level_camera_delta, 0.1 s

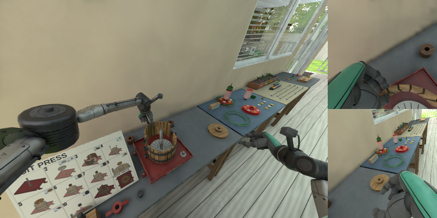R 368 407 328, -52 65 56, 73 -1 69, 19, tips 15 23 124, 15 71 126, 7 44 74, -10 40 66, -21 39 60. L -79 489 520, 31 93 -18, 49 -32 -81, 7, tips 15 -34 124, 23 -56 125, 4 -54 124, -10 -43 56, -22 -42 51. Base. Camera 676, 0 58 81, 100 0 0

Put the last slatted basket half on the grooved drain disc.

R500500500500500500499t500500500i500500500m500500500r500500500l500500500 L503509501499508499493t500477492i499509497m501512494r500500500l501500501 B500500500
